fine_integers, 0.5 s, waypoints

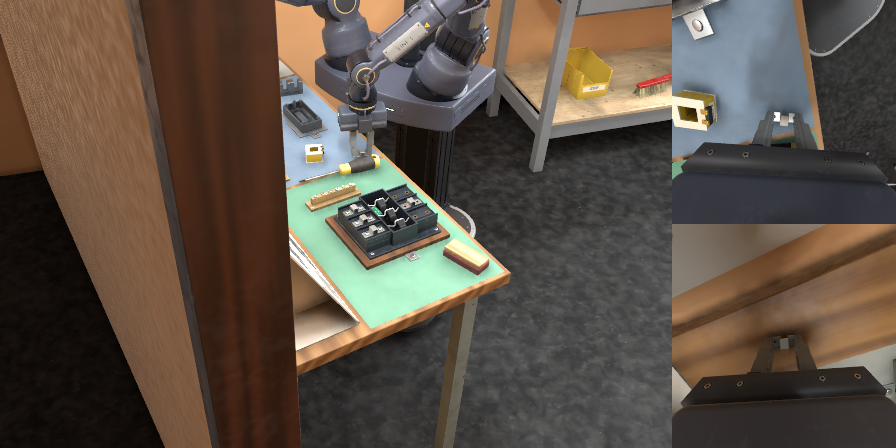R 561 -591 876, 8 -7 -99, -66 -75 -1, 28. L 425 137 876, 0 0 -100, -71 71 0, 28. Base. Camera 1697 979 1915, -62 -45 -64, -58 81 0
56066,-59094,87646,29057,-10958,1575,2808,42512,13675,87574,12013,-28991,-38,2790,0,0,0

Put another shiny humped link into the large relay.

56056,-59109,87619,29057,-10956,1574,8,42506,13756,87639,12042,-29062,-35,0,0,-21,1
